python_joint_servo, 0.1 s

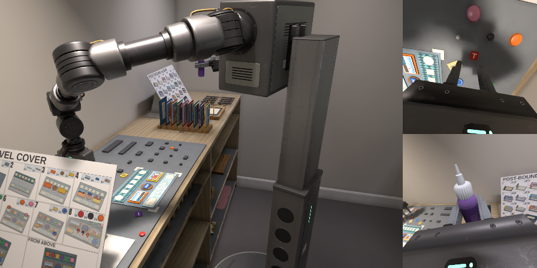R joints 42 72 -71 123 13 -13 -115, 555 -278 1215, 81 57 -14, 57 -82 0, 32. L joints 74 60 -108 81 -57 -2 38, 463 516 934, -1 -1 -100, 96 27 -1, 37. Torso joints 931. Base. Camera -383 982 1467, 54 -75 -38, -81 -59 0
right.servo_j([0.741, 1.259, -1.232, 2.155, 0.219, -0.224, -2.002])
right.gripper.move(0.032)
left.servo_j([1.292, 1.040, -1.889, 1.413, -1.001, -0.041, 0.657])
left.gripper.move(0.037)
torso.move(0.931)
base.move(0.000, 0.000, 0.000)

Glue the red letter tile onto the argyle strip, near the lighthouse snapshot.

right.servo_j([0.739, 1.262, -1.232, 2.157, 0.222, -0.221, -2.002])
right.gripper.move(0.000)
left.servo_j([1.306, 1.041, -1.907, 1.384, -0.990, -0.025, 0.625])
